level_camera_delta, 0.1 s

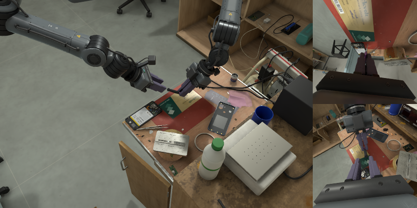R 6 759 653, 68 71 19, 27 0 -96, 26. L 95 831 678, -59 78 -19, 33 2 -94, 8. Camera 1696, -1 80 60, 100 1 0

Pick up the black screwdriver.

R500500500 L485494496495507507497
